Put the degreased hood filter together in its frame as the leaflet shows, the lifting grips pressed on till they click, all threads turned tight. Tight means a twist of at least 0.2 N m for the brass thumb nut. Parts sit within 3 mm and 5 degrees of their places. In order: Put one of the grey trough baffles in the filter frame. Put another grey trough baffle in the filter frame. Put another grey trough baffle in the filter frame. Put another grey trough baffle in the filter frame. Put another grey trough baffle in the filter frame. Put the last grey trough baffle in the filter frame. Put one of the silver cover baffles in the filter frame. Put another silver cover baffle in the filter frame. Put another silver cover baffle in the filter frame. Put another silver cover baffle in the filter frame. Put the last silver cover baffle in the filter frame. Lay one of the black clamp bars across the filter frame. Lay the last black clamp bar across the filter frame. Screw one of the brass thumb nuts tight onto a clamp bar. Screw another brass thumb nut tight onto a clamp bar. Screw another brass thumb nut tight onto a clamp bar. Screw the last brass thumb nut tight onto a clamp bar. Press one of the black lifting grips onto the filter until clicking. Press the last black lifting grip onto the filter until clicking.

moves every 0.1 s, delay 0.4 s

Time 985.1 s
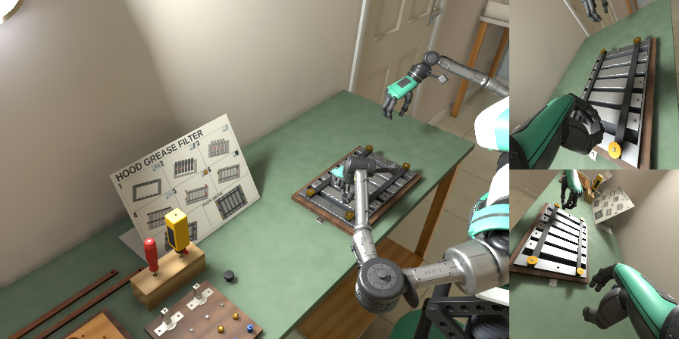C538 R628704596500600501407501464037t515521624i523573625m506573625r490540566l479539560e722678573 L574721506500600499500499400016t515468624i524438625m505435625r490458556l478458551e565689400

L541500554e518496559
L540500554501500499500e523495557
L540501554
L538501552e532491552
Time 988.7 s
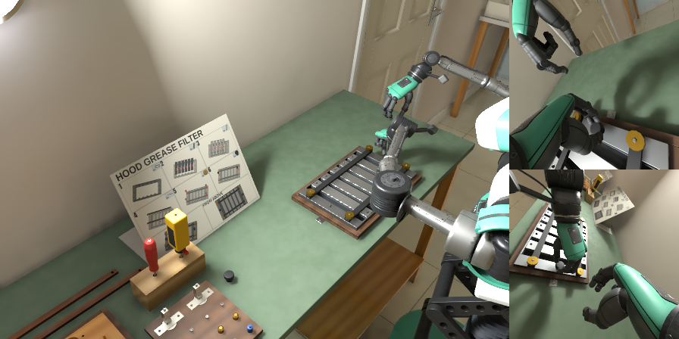C538 R628704595500600501407501464037t515521624i523573625m506573625r490540566l479539560e722678573 L620729567500600501500501400017t514469624i524439625m507435624r490457556l478458551e586682463

L499502500
L499500500
L499499500
hold
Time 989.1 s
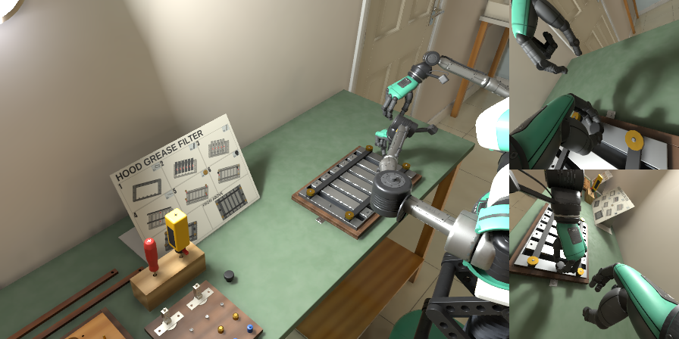C538 R628704596500600501407501464037t515521624i523573625m506573625r490540566l479539560e722678573 L620729566500600501500501400016t513468624i523439625m505435625r490457556l478458551e586683463

hold
L499498500
hold
L499497500
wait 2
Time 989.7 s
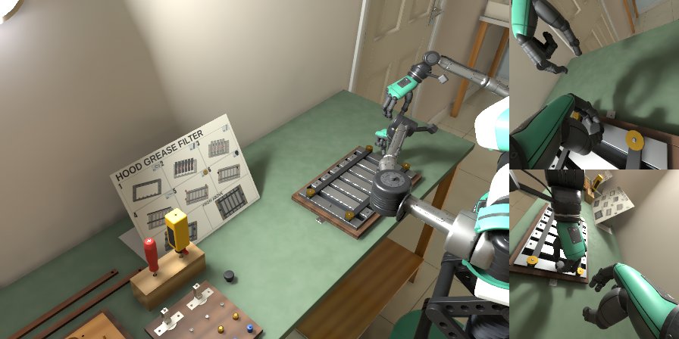C538 R628704596500600501407501464037t515521624i523573625m506573625r490540566l479539560e722678573 L620729566501600500500500400016t513468624i523439625m505435625r490457556l478458551e586682463

L500499499
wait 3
L500499499500500500500
hold
Lt504467485m501516492
hold
Lt503476491i498511496m500512495
Lt501493498i499503499m499504499
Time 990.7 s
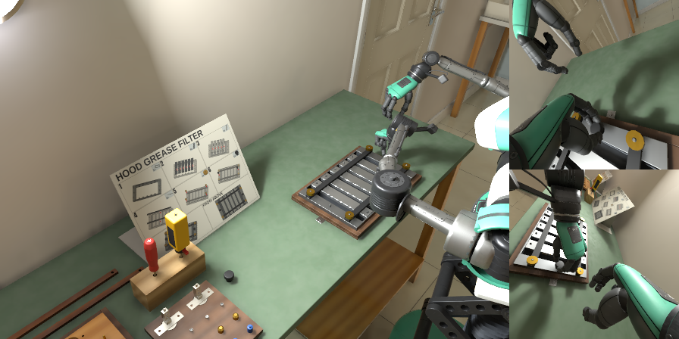C538 R628704596500600501407501464037t515521624i523573625m506573625r490540566l479539560e722678573 L620729566500600500500500400016t514468624i524439625m505435625r490457556l478458551e586682463

Lt500501500i500499500m499500500
Lt500501500i500499500m500499500
L500500500t500501500i500499500m500498500
Lt500502500i500498500m500498500
Lt500507500i500494500m500494500r500501502l500500502
Lt501512500i500489500m501490500r500502504
Lt501509500i500492500m501494500r500501503l501502505
Lm501498500r500501506l500501503
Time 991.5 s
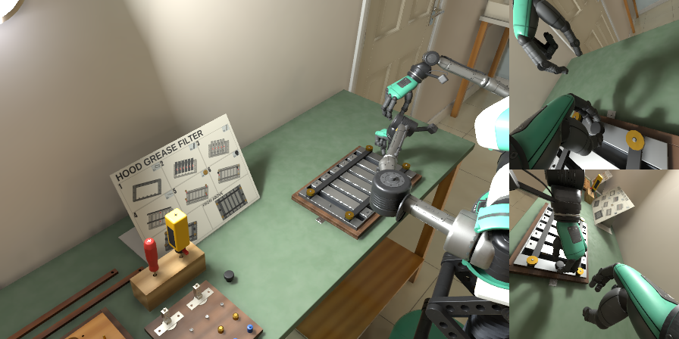C538 R628704596500600501407501464037t515521624i523573625m506573625r490540566l479539560e722678573 L620729566500600500500500400022t514471624i524436625m505432625r490457556l478458551e586682463

Li500499500
Lr500500504l500500502
L500498499r500500502
L499491499r500500502
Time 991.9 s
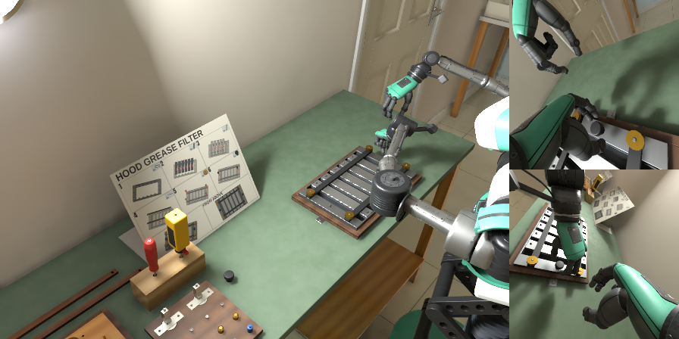C538 R628704596500600501407501464037t515521624i523573625m506573625r490540566l479539560e722678573 L620729566501600500500500400041t514481624i524426625m506424625r490459560l478460555e586682463

L495485496l501500501
L483483486500499500500
L470485473500498501500l500500501
L458489462500497500500l500501501e468496460
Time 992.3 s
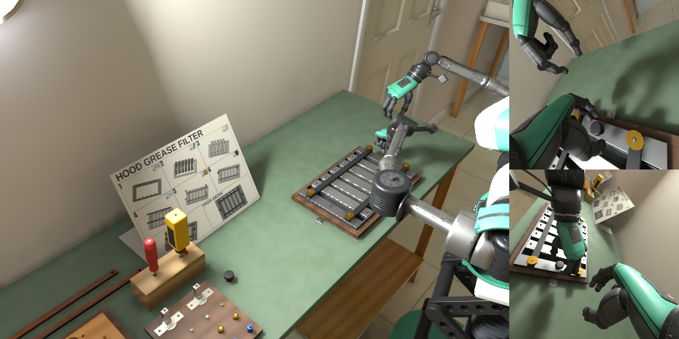C538 R628704596500600501407501464037t515521624i523573625m506573625r490540566l479539560e722678573 L620728566501600500500500400042t514482624i524425625m506425625r490459565l478460557e586682463

L452494457500497500500e468498454
L449498455e471501450
L450500454499498500500l501500501e475503449
L450500454499497500500e480503448
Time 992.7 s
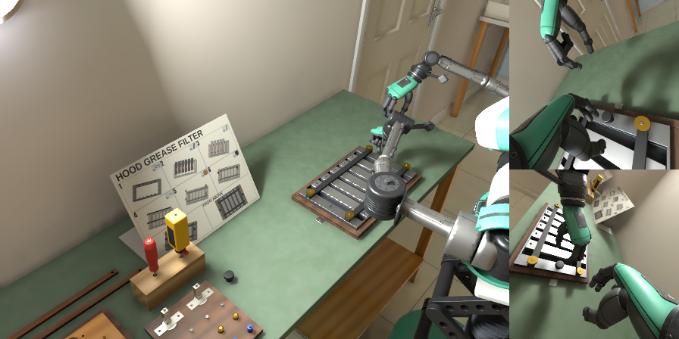C538 R628704596500600501407501464037t515521624i523573625m506573625r490540566l479539560e722678573 L612722559500600500502500400042t514482624i524425625m506425625r490459566l478460558e581680458

L450501454499497500500e484504448
L449499454499497500500e489503449
L449501454499497499500e493503450
L449499454499497500500
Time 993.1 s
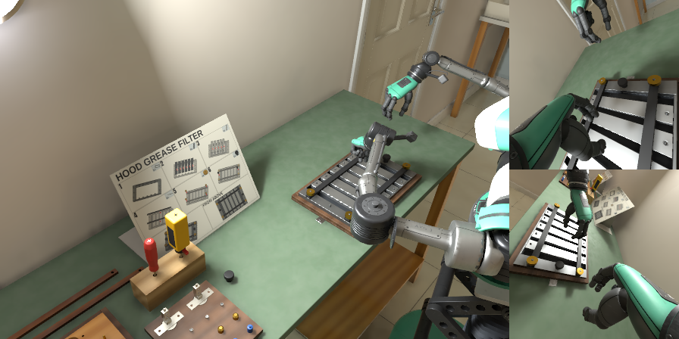C538 R628704596500600501407501464037t515521624i523573625m506573625r490540566l479539560e722678573 L592721541500600501506501400042t514482624i524425625m506425625r490459566l479461559e569680438

L449501454499498500500
L449500454499498500500
L449500455499497500500
L450500455500497500500e505499465
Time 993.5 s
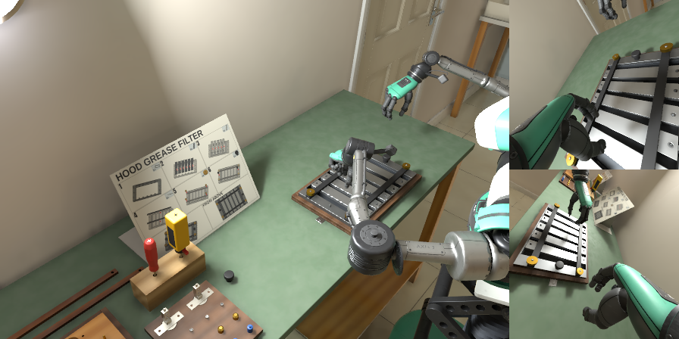C538 R628704596500600501407501464037t515521624i523573625m506573625r490540566l479539560e722678573 L571721523500600500510500401042t514482624i524425625m506425625r490459566l479461560e564682417

L450500454500497500500
L450499454500497500500
L450499455499497500500
L450500455499497500500
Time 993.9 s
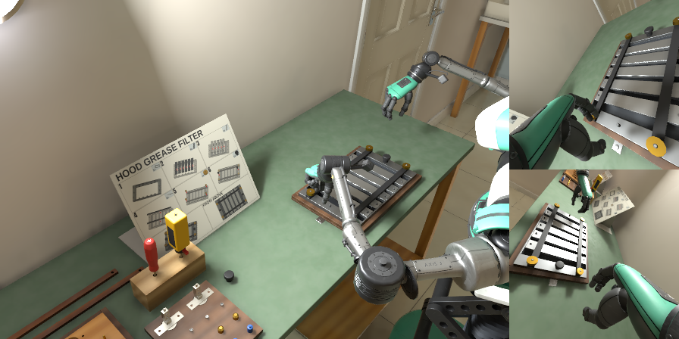C538 R628704596500600501407501464037t515521624i523573625m506573625r490540566l479539560e722678573 L551721504500600500514500401042t514482624i524425625m506425625r490459566l479461560e565683399

L450501455499497500500e505498486
L449500454500497500500
L449499454500497501500
L450500454500497501500
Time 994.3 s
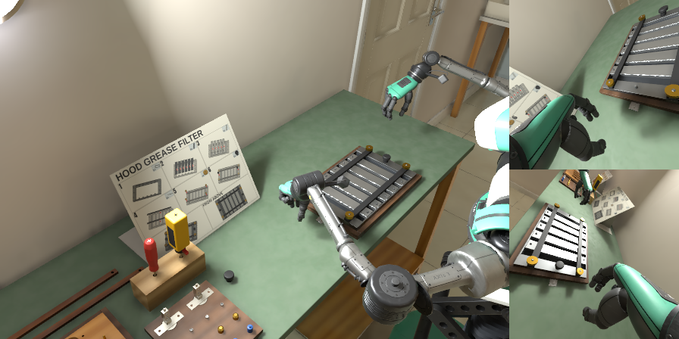C538 R628704596500600501407501464037t515521624i523573625m506573625r490540566l479539560e722678573 L530721486500600500517500402042t514482624i524425625m506425625r490459566l479461560e567684387

L450500455499497500500
L450502455499497500500
L452504457e494495519
L458510461500498501500
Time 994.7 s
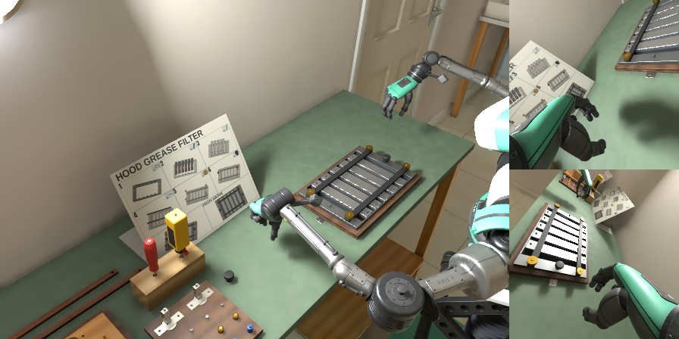C538 R628704596500600501407501464037t515521624i523573625m506573625r490540566l479539560e722678573 L510721467500600500521500402042t514482624i524425625m506425625r490459566l479461560e569683383

L466514469500497501500
L480518482
L492516493
L499509499
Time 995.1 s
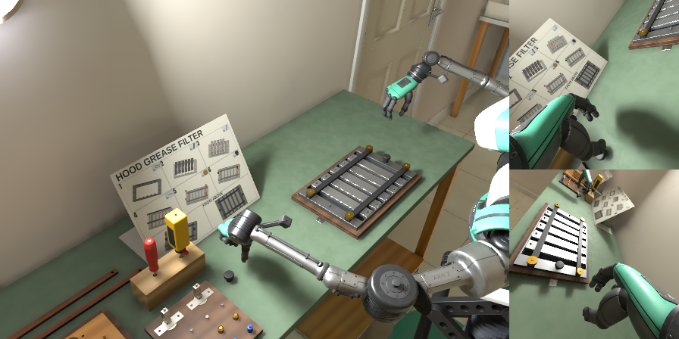C538 R628704596500600501407501464037t515521624i523573625m506573625r490540566l479539560e722678573 L490723450500600500524500403042t514482624i524425625m506425625r490459566l479461560e567683387

hold
hold
hold
Li500499500
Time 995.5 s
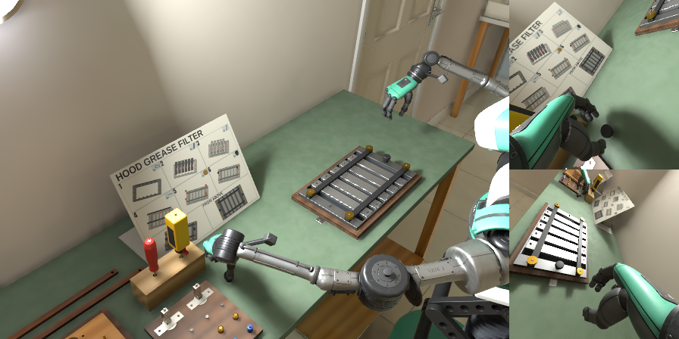C538 R628704596500600501407501464037t515521624i523573625m506573625r490540566l479539560e722678573 L483729443500600501527501404042t514482624i524425625m506425625r490459566l479461560e565684395

L500501501
L501503501499500500500
L502505501
L503506500
L502506500
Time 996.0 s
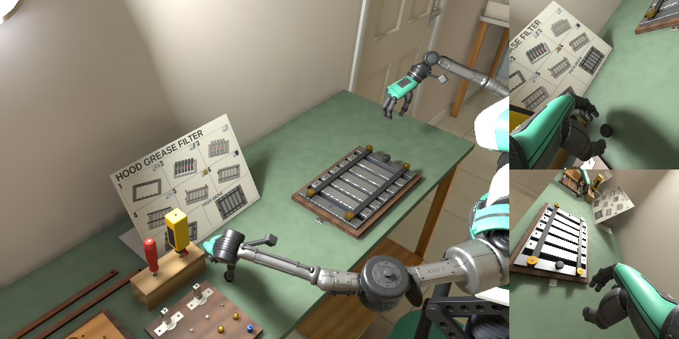C538 R628704596500600501407501464037t515521624i523573625m506573625r490540566l479539560e722678573 L483729443499600500527500404042t514482624i524425625m506425625r490459566l479461560e566684394

L501505500
L500505500
L500505500
L500506500
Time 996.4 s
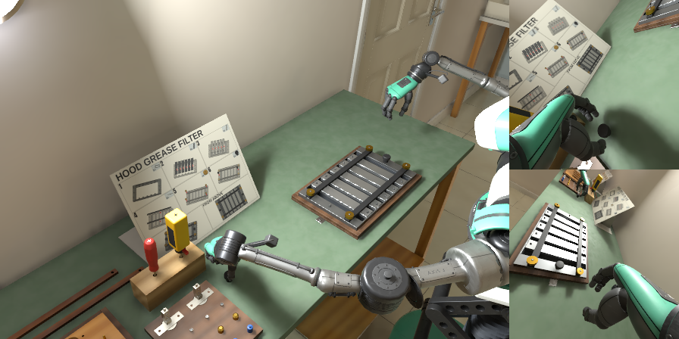C538 R628704596500600501407501464037t515521624i523573625m506573625r490540566l479539560e722678573 L483731443500600499527500404043t514482624i524424625m506425625r490459566l479461560e566685394

L500506500
L500506500
L500505500
L500505500
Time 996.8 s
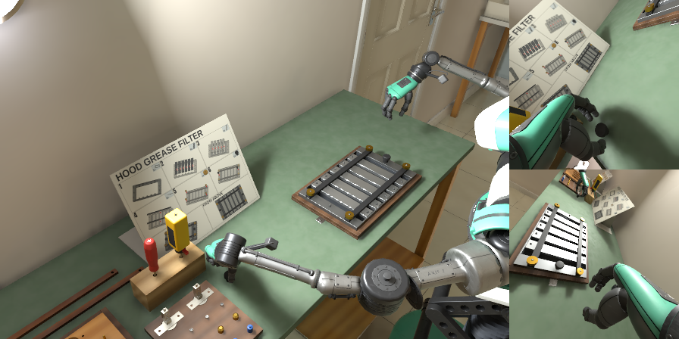C538 R628704596500600501407501464037t515521624i523573625m506573625r490540566l479539560e722678573 L483733443500600499527500404043t514482624i524424625m506425625r490459566l479461560e566686393

L501505499
L501504499
hold
L500500500
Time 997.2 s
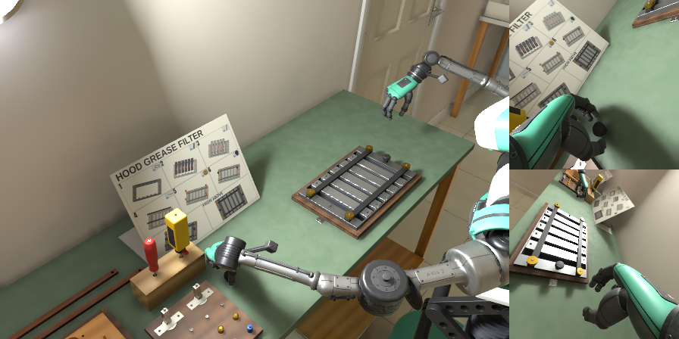C538 R628704596500600501407501464037t515521624i523573625m506573625r490540566l479539560e722678573 L483736443500600500527500404043t514482624i524424625m506425625r490459566l479461560e566687394

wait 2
L500500500t501497500i500503500m500503500
Lt501495500i500505500m500505500
Lm500505500
Lt500496500i500505500m500505500
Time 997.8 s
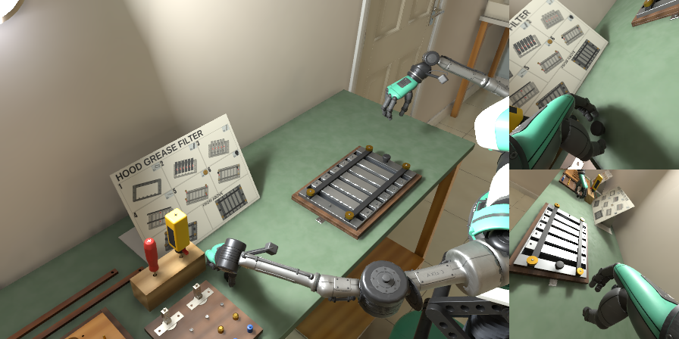C538 R628704596500600501407501464037t515521624i523573625m506573625r490540566l479539560e722678573 L483737443500600500527500404043t514482624i524424625m506425625r490459566l479461560e566688394

Lt500497500i500505500m500505500
Lt500497500i500505500m500505500
Lt500496500i500505500m500505500
Lt500496500i500505500m500505500
Lt500496500i500505500m500505500
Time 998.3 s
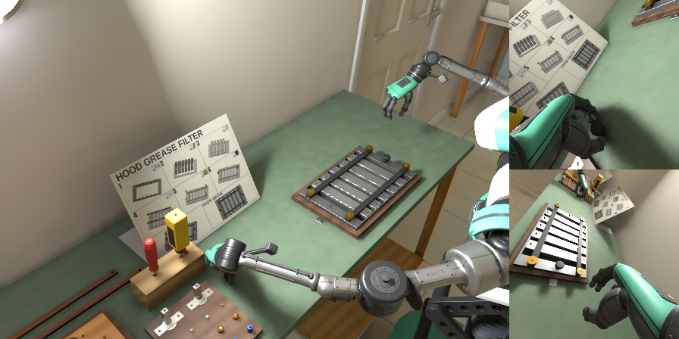C538 R628704596500600501407501464037t515521624i523573625m506573625r490540566l479539560e722678573 L483737443500600500527500404032t515477624i524430625m506430625r490459566l479461560e566688394

Lt500493499i499503499m500503499
Lt502480494i498509497m500508496r500500498l500500498
Lt503468487i498514494m500514492r500500497
Lt504466486i498516494m499515492r500500497l501500497
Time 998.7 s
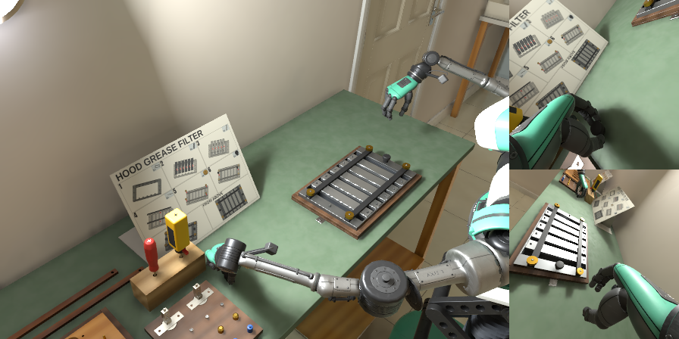C538 R628704596500600501407501464037t515521624i523573625m506573625r490540566l479539560e722678573 L483737443500600500527500404023t515474624i524436626m506436626r490459566l479461560e566688394

Lt504466486i497518493m499517492r500500497
L500498500r500500497l501500498
L500492500r500500497l500500498
L502483501r500500497l500500498
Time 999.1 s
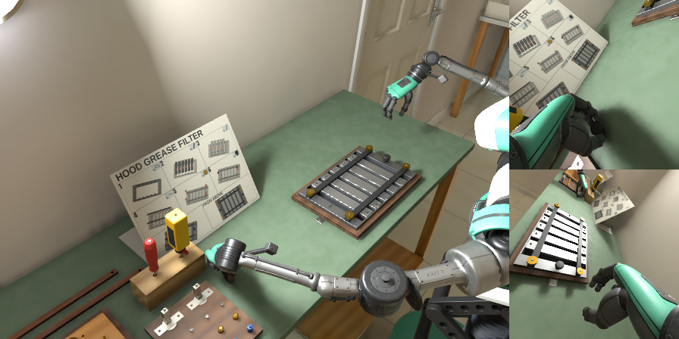C538 R628704596500600501407501464037t515521624i523573625m506573625r490540566l479539560e722678573 L483737443500600500527500404019t515472624i524437625m506438625r490459564l479461558e566688394

L508471506
L517464514r500499497l500499498
L531468527500500499500e507489477
L544478537
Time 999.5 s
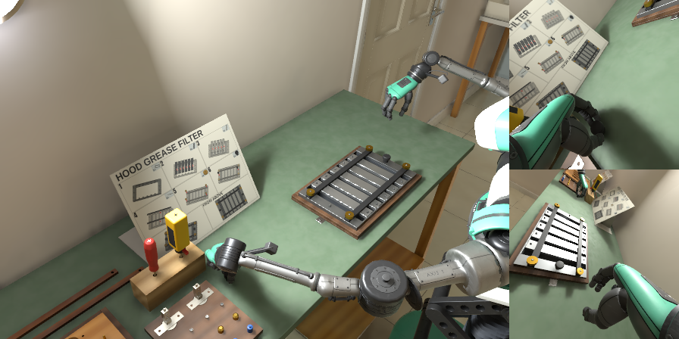C538 R628704596500600501407501464037t515521624i523573625m506573625r490540566l479539560e722678573 L483736443500600499527500404019t515471624i524437625m507438625r490460561l479461555e566688394

L551489543r500499499l500499498
L553496545
L553499545501501499500
L553500545r499499499l500499500e502498496
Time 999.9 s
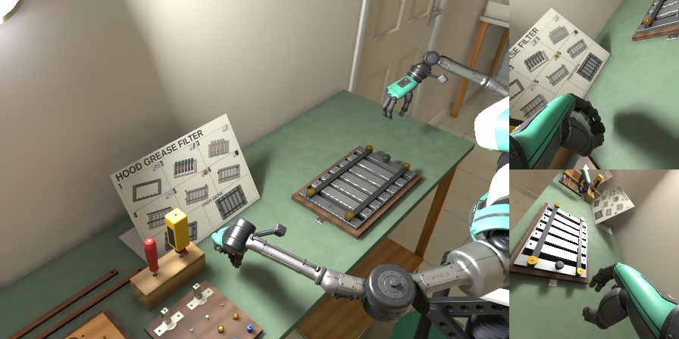C538 R628704596500600501407501464037t515521624i523573625m506573625r490540566l479539560e722678573 L490724449500600499527499404019t515471624i524437625m507438625r490459558l479460553e567684387

L553499545
L554499545
L554499545
L553500544501500500500
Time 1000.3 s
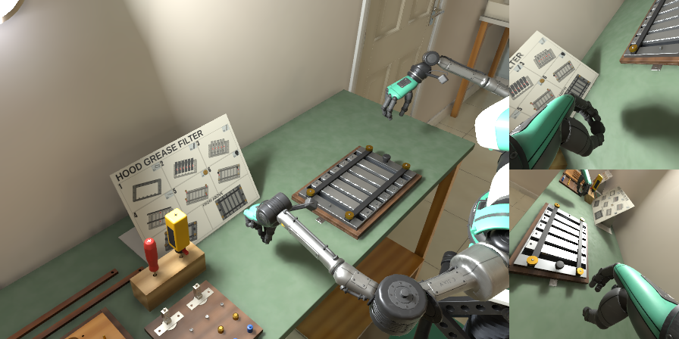C538 R628704596500600501407501464037t515521624i523573625m506573625r490540566l479539560e722678573 L511722466500600499527499404019t515471624i524437625m507438625r490458557l478459551e570684381

L553500545e492497522
L552501543e492496526
L547502540e492498529
L539504533501500499500e494501527
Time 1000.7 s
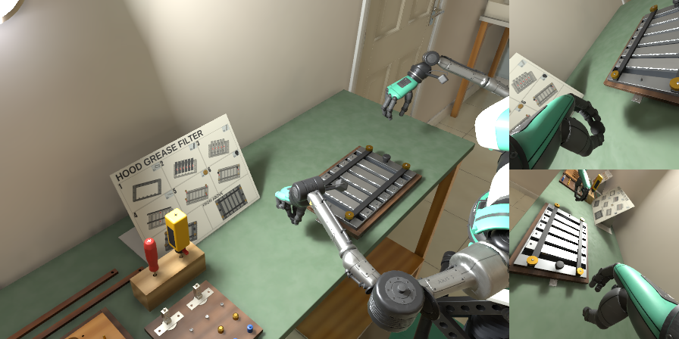C538 R628704596500600501407501464037t515521624i523573625m506573625r490540566l479539560e722678573 L533722484500600499526499404019t515471624i524437625m507438625r490457556l478458551e569683384

L526507521
L514507511
L505505504
L502502501500501500500
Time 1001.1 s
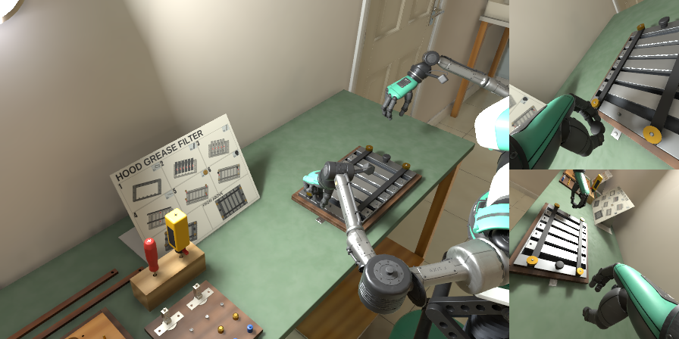C538 R628704596500600501407501464037t515521624i523573625m506573625r490540566l479539560e722678573 L553722502500600500526500404019t515471624i524437625m507438625r490457556l478458551e566682394

hold
hold
hold
L499501499
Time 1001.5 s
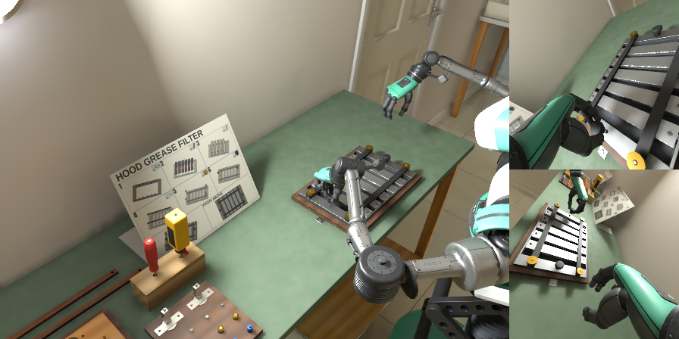C538 R628704596500600501407501464037t515521624i523573625m506573625r490540566l479539560e722678573 L561725508501600500526500404019t515471624i524437625m507438625r490457556l478458551e564683399

L499503499
L500504500
L500504500499500499500
L500504500
L500505500
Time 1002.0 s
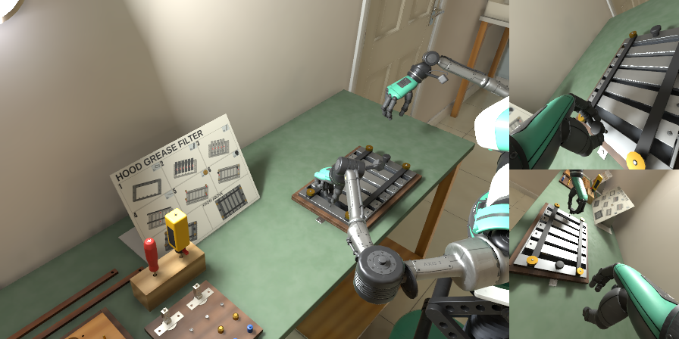C538 R628704596500600501407501464037t515521624i523573625m506573625r490540566l479539560e722678573 L560725508501600500526500403019t515471624i524437625m507438625r490457556l478458551e565683399

L500505500
L500504500
L500504500
L500505499
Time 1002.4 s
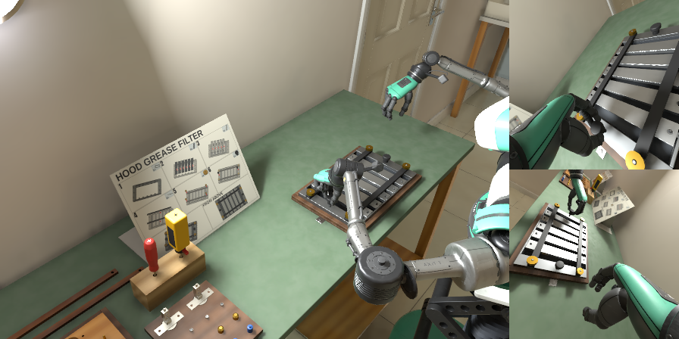C538 R628704596500600501407501464037t515521624i523573625m506573625r490540566l479539560e722678573 L560727508502600499526499403019t515471624i524437625m507438625r490457556l478458551e565684399

L500505499
L500504500
L500504500
L500504500
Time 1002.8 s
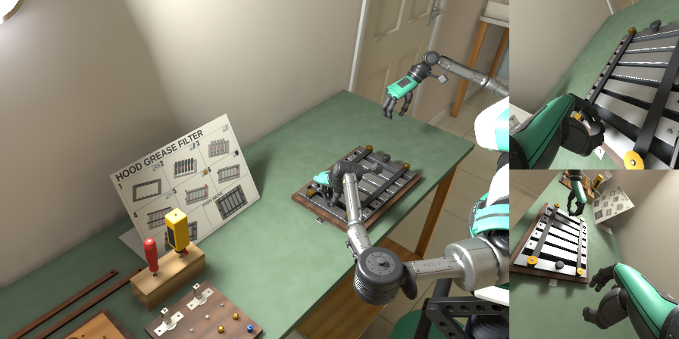C538 R628704596500600501407501464037t515521624i523573625m506573625r490540566l479539560e722678573 L560729508502600499526499403019t515471624i524437625m507438625r490457556l478458551e565685400

L500506500
L500507500
L500509499
L500510499
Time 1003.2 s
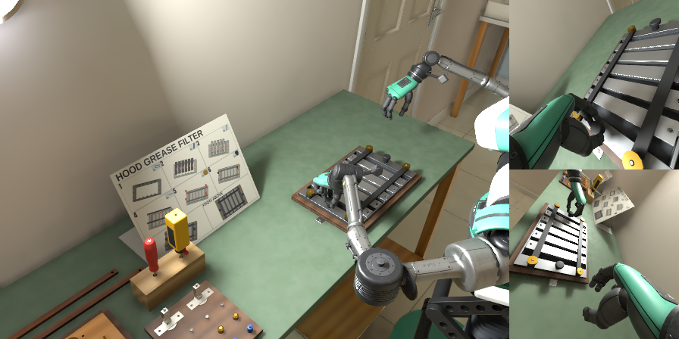C538 R628704596500600501407501464037t515521624i523573625m506573625r490540566l479539560e722678573 L560730508502600499526499403019t515471624i524437625m507438625r490457556l478458551e565685399

L500511499
L500512500
L499512500
hold
L499511499
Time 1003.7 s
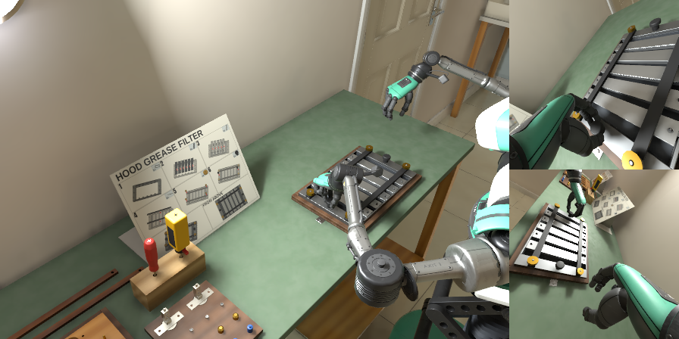C538 R628704596500600501407501464037t515521624i523573625m506573625r490540566l479539560e722678573 L560730508501600500526500403019t515472624i524437625m507438625r490457556l478458551e565686399

L499508499
L499506499
L499503500
L500501500
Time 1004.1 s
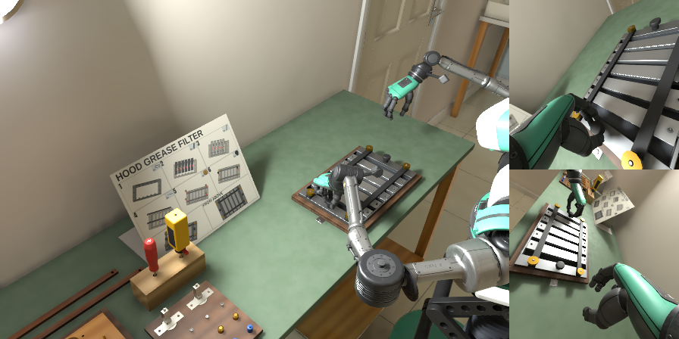C538 R628704596500600501407501464037t515521624i523573625m506573625r490540566l479539560e722678573 L561731508501600500526500403019t515472624i524438625m507439625r490457556l478458551e565686399

L500500500
hold
hold
L499499500
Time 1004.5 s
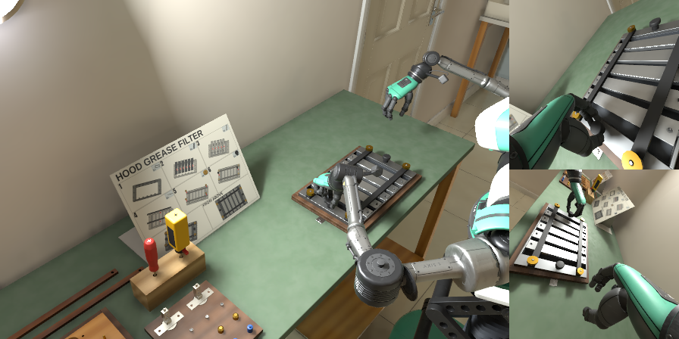C538 R628704596500600501407501464037t515521624i523573625m506573625r490540566l479539560e722678573 L560730508502600499526499403019t515472624i524437625m507439625r490457556l478458551e565686399

L499497500
hold
hold
L500500500
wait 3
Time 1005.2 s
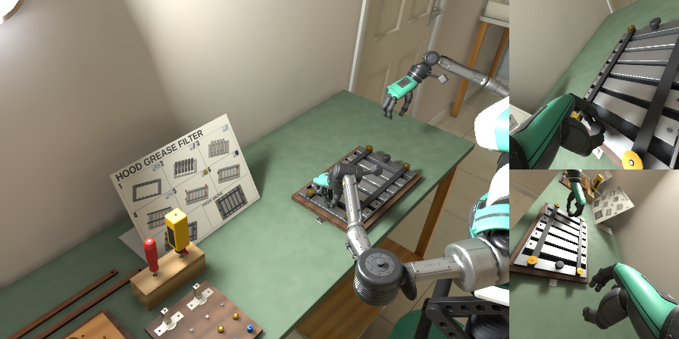C538 R628704596500600501407501464037t515521624i523573625m506573625r490540566l479539560e722678573 L560730508502600499526498403019t516472624i524437625m507439625r490457556l478458551e565686400

Lt502478493i498511497m499510496
Lt500496499i500502499m500502499
Lt500501500i500499500m500499500
Lt500501500i500499500m500499500
Lt500501500i500498500m500498500
Lt500502500i500498500m500498500
Lt500506500i500493500m500491500r500501502l500501502
Lt500508500i500491500m500489500r500501504l500501503
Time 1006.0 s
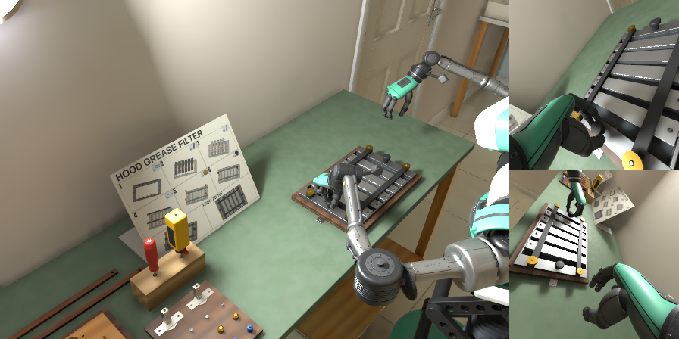C538 R628704596500600501407501464037t515521624i523573625m506573625r490540566l479539560e722678573 L560730508502600499526499403023t516474624i524436625m506437625r490457556l478458551e565686399

Lt500506500r501503505l501502505
Lt500502500i499496500r500501506l501501503
hold
Lr500499503l500500502
L500497499r500500502
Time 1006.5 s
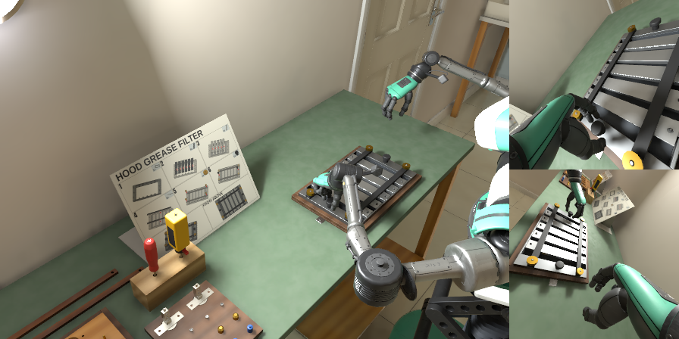C538 R628704596500600501407501464037t515521624i523573625m506573625r490540566l479539560e722678573 L560730508502600499526499403039t515481625i524427625m507427625r490459559l478459553e565686399

L500491499r500500502
L501482497l500500501
L502472490
L504466480500500501500l501500501
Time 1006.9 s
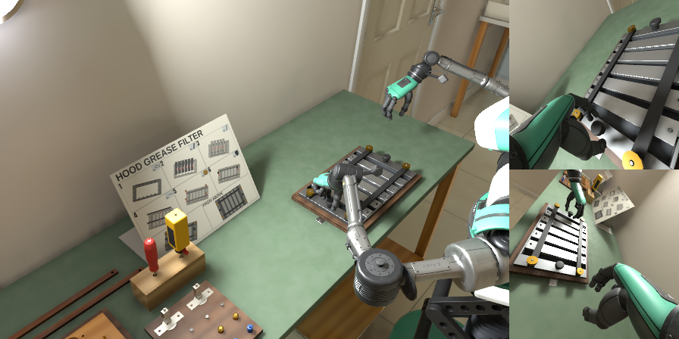C538 R628704596500600501407501464037t515521624i523573625m506573625r490540566l479539560e722678573 L560730508502600499526499403042t515482624i523425625m507425625r490459564l478460556e565686399

L507464468
L509466459
L509467454501500500500l500501501
L509469455
